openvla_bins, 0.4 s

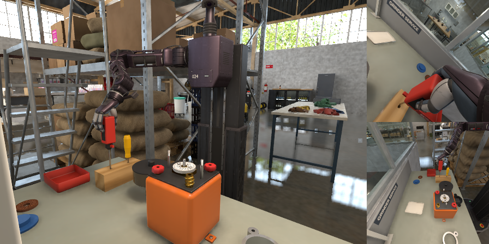R -299 26 775, -1 98 18, -61 14 -78, 36, tips 13 11 105, 16 59 105, 3 60 105, -11 58 102, -23 54 92. Base. Camera 409, 0 -98 -18

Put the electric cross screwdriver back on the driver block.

128 128 128 128 128 128 66 128 128 128 128 128 128 128 128 128 128 128 128 128 128 128 128 128 128
